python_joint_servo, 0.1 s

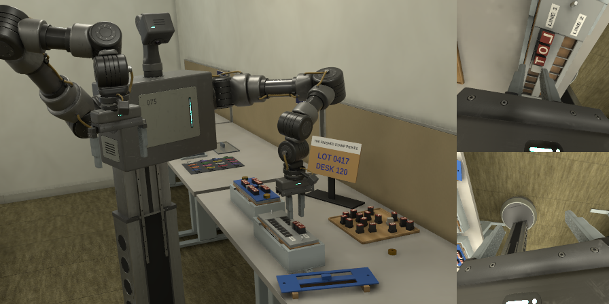R joints -28 140 48 121 -71 39 161, 421 -320 429, 0 0 -100, 0 -100 0, 110. L joints 95 34 -115 119 -69 -6 -26, 442 237 124, 0 0 -100, -30 -95 0, 27. Torso joints 833. Base. Camera 1559 -852 750, -77 58 -26, 61 79 -6
right.servo_j([-0.494, 2.445, 0.842, 2.111, -1.232, 0.685, 2.806])
right.gripper.move(0.110)
left.servo_j([1.666, 0.600, -2.003, 2.071, -1.197, -0.110, -0.446])
left.gripper.move(0.027)
torso.move(0.833)
base.move(0.000, 0.000, 0.000)

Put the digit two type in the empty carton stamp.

right.servo_j([-0.498, 2.447, 0.844, 2.113, -1.229, 0.683, 2.811])
left.servo_j([1.681, 0.703, -2.002, 2.014, -1.207, -0.078, -0.334])
torso.move(0.834)
